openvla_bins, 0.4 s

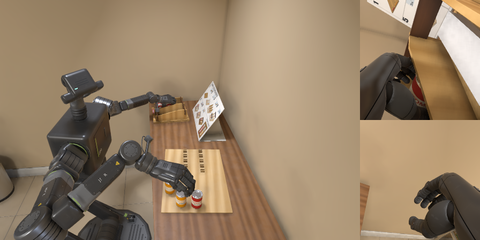R 15 230 815, 40 81 43, 89 -23 -40, 24, tips 16 27 124, 21 67 125, 4 66 125, -13 67 121, -28 69 109. L -85 -121 1963, 12 32 94, -96 28 3, 62, tips 15 -8 125, 21 -85 126, 4 -85 126, -12 -85 122, -28 -88 109. Base. Camera 1843, 1 -83 -56

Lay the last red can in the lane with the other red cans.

128 128 128 128 128 128 65 128 128 128 128 128 128 128 128 128 128 128 128 128 128 128 128 102 87 121 129 133 196 128 134 128 128 123 128 128 123 128 128 122 128 129 126 127 128 128 128
